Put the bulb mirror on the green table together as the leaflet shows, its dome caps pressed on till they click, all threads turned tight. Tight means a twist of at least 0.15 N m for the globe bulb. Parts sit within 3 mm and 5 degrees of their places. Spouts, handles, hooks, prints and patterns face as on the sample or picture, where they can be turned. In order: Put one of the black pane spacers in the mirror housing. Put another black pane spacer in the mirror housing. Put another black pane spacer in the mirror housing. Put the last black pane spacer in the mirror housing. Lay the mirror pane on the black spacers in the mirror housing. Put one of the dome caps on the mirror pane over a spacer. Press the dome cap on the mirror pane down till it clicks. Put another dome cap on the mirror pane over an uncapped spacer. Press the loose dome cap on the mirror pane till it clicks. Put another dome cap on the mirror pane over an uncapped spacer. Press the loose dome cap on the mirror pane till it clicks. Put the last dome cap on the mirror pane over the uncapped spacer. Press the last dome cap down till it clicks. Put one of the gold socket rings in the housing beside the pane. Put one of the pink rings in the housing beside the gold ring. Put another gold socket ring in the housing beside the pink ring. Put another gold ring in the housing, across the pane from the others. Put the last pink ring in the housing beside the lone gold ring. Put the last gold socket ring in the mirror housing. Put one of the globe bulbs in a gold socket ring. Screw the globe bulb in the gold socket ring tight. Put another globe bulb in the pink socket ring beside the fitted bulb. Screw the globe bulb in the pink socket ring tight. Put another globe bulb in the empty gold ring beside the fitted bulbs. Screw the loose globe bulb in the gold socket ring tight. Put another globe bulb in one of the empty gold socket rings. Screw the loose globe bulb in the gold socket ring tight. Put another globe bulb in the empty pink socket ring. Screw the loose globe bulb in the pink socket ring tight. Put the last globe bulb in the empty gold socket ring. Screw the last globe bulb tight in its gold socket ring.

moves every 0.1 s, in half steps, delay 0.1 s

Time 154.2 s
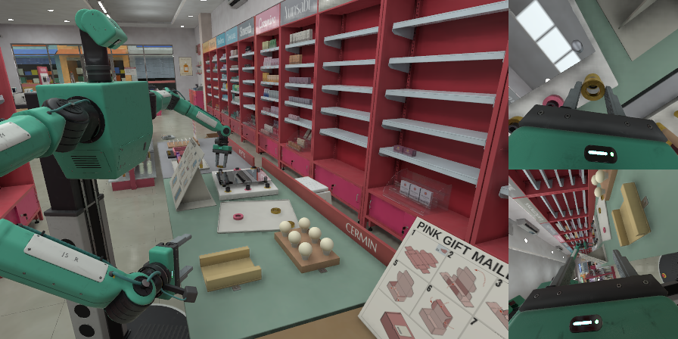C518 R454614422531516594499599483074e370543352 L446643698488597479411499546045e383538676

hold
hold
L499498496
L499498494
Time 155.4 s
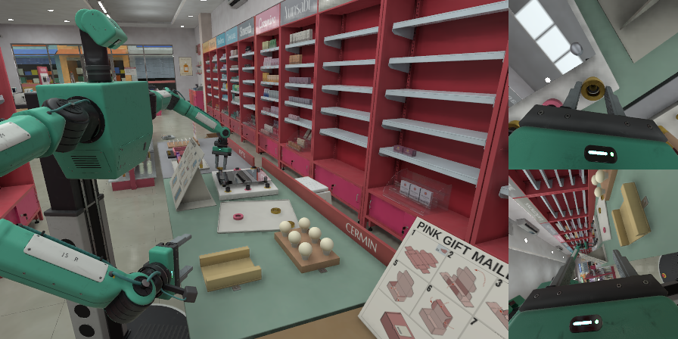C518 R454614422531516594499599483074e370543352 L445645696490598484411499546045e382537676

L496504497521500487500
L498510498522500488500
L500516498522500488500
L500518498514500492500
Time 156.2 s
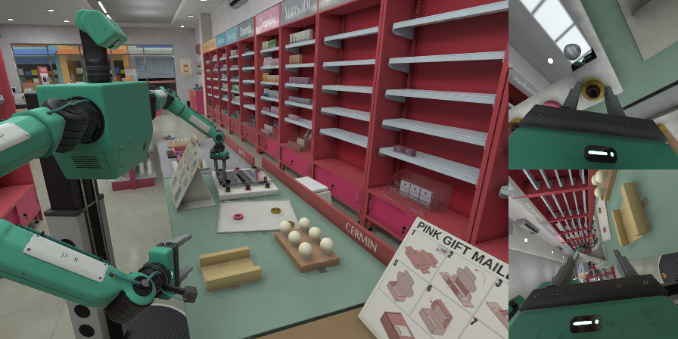C518 R454614422531516594499599483074e370543352 L445650696499600500411499546045e376536676

L498500500500500500512
hold
hold
hold
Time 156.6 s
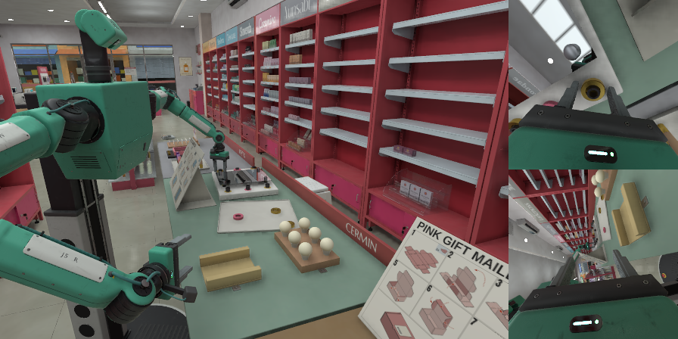C518 R454614422531516594499599483074e370543352 L445650696499600500411499546057e377537676

L498494500
L498476500
L498454498e470500499
L504430487e458498495
L513416472500498500500e460500495
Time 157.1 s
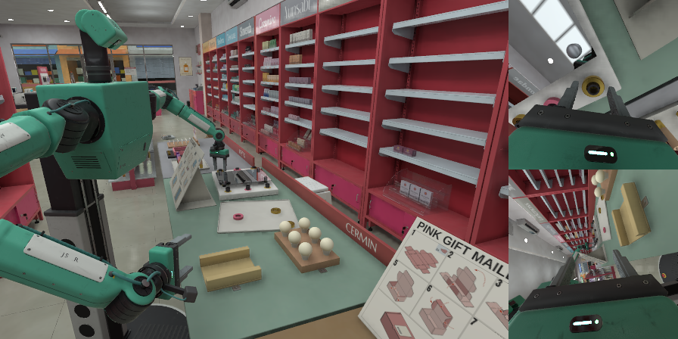C518 R454614422531516594499599483074e370543352 L445644696499600500411499546057e370536675

L529428448500486500500
L544454425500474500500
L553480408500472500500
L554496404500472500500
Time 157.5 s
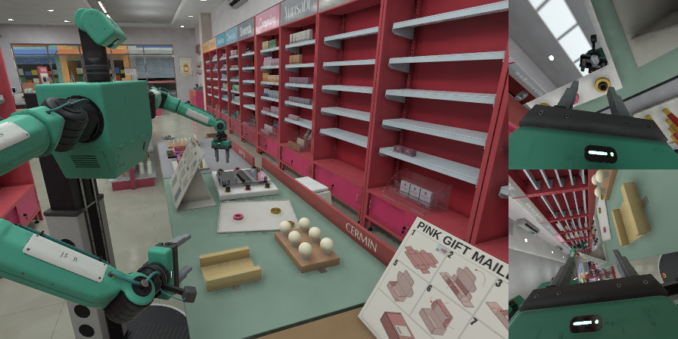C518 R454614422531516594499599483074e370543352 L453631683500600500406500534057e372536675

L554500404500472500500
L553500406498474500500
L554500404498474500500
L553500406500474500500
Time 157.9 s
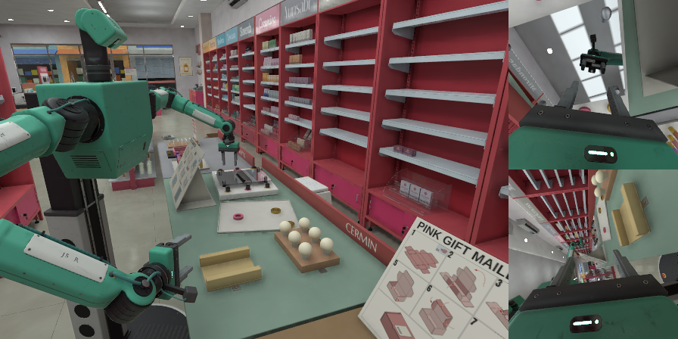C518 R454614422531516594499599483074e370543352 L467631659499600500401499512057e386537676

L556500404500474500500
L555500406498474500500
L553500406498474500500
L551500406500474500500e591504482
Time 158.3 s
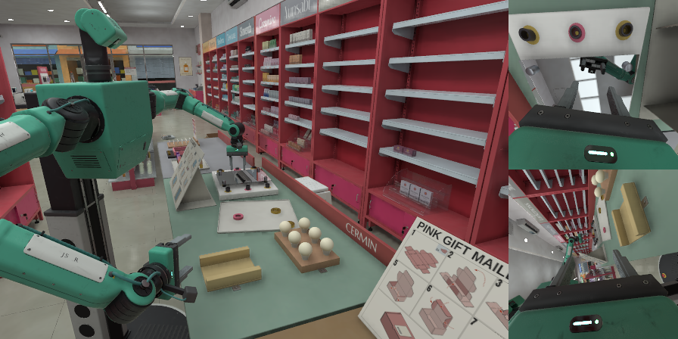C518 R454614422531516594499599483074e370543352 L479632641499600500400499495057e403539674

L553500406500472500500
L555500406498472500500
L553502406498474500500
L553500406500474498500
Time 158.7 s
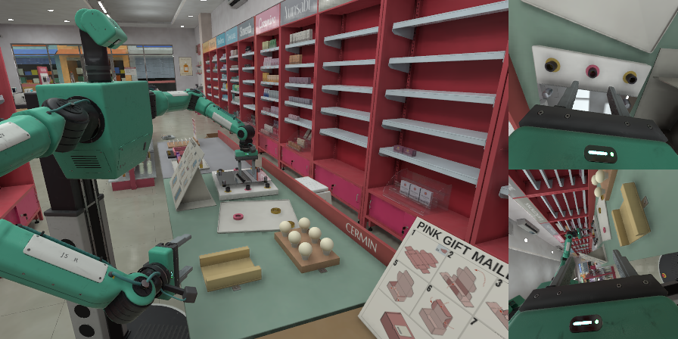C518 R454614421531516594499599483074e370543352 L492633618499600500404499472057e423540667

L553500406500474500500
L553500406498474500500e589506445
L555500406498474500500e588504438
L553502408500474500500e583508435
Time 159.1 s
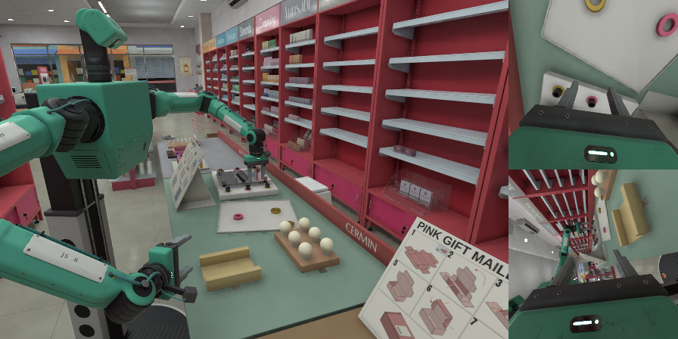C518 R454614421531516594499599483074e370543352 L505633597499600500411499454057e443541655

L553508408500472500500e580516429
L553514410500470498500e574518426
L545528421500474498500e564522428
L536538435498480500500
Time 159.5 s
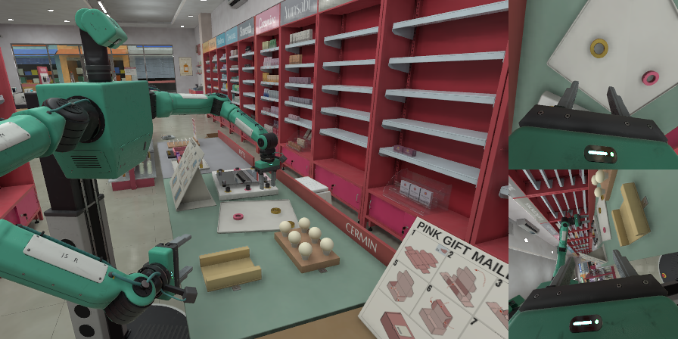C518 R454615421531516594499599483074e370543352 L516636580499600500422500438057e458545640

L526552454498488500500
L517562471500496498500
L509556483
L503542494500500498500
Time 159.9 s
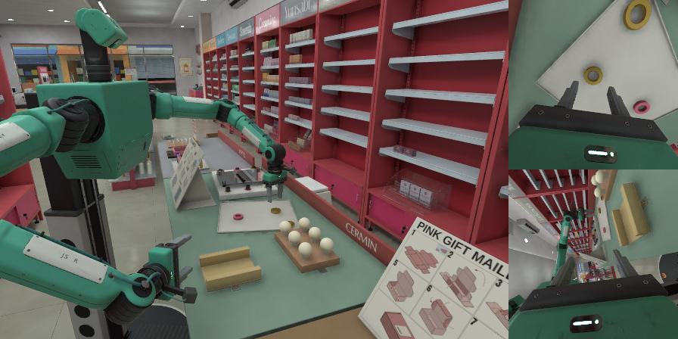C518 R454614421531516594499599483074e370543352 L521649570499600501427500432057e464553630

L500522500
hold
hold
hold
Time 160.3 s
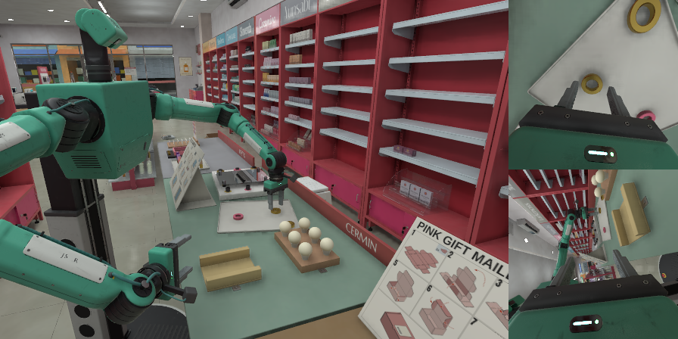C518 R454614421531516594499599483074e370543352 L521652570500600501427500432057e465554629

L500500502
L500502502
L497512504
L499520504
L499526504e506510487
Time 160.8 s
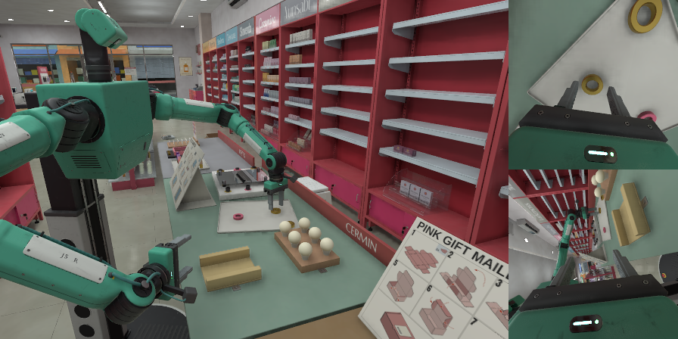C518 R454614421531516594499599483074e370543352 L521654570500600501427500432057e465556629

L498524502
L498514502
hold
hold
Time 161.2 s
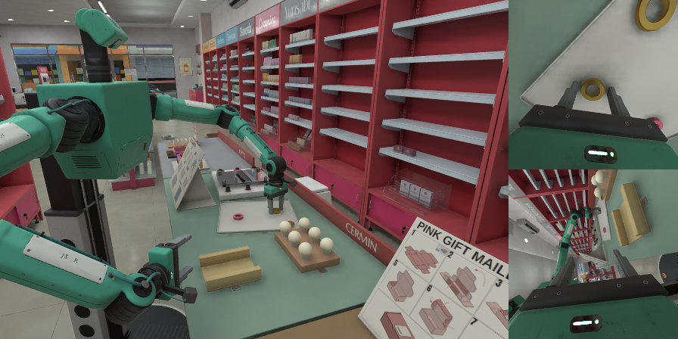C518 R454614421531516594499599483074e370543352 L522659570500600501427500432057e465557628

L498498502500500500460
L498498502500500500460
L498498502500500500460
L498498502500500500490
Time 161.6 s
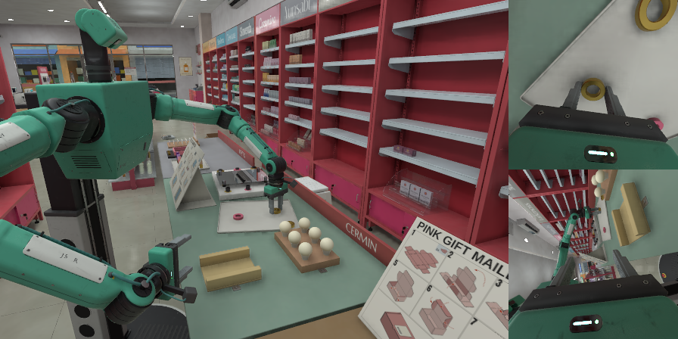C518 R454614421531516594499599483074e370543352 L522658570500600501427500432045e465557628

L498498502500500500490
L498500502500500500490
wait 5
L500480502
L499458504
L498432512
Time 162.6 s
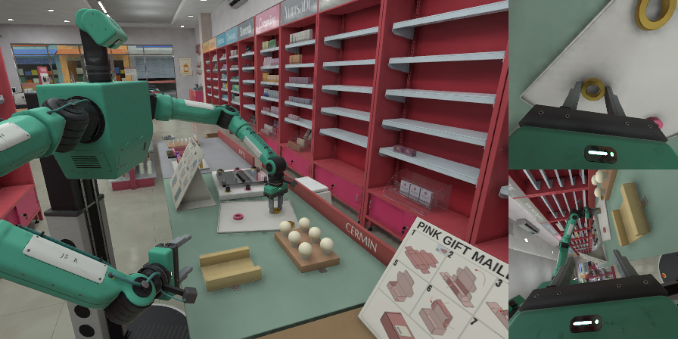C518 R454615421531516594499599483074e370543352 L522654570500600501427500432045e465555629

L494416521
L491412541498500498500e475452546
L489422561495500495500e464456556
L488444581491500494500
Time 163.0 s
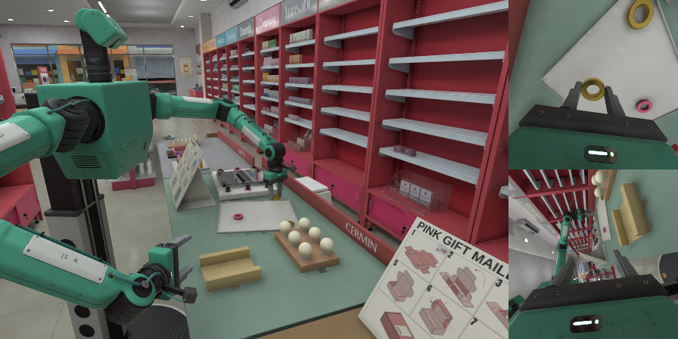C518 R454614421531516594499599483074e370543352 L520637578502600499427501432045e459545640

L486466593489500492500
L484486599491500492500
L484498599491500492500
L486504599491500492500e434498551
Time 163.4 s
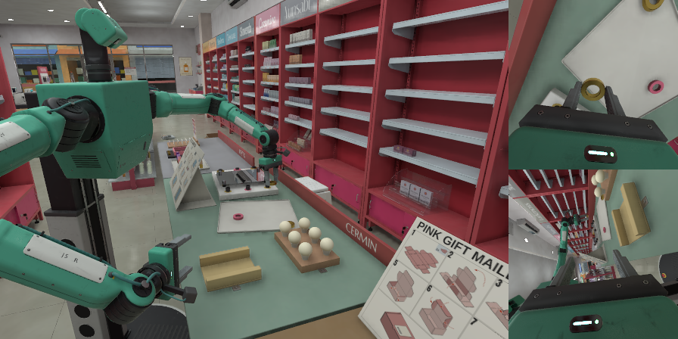C518 R454614421531516594499599483074e370543352 L518632596507600493427500432045e443544655

L486506601492500490500e437492546
L487508597492500490500
L486514593492500490500
L486524577493500493500
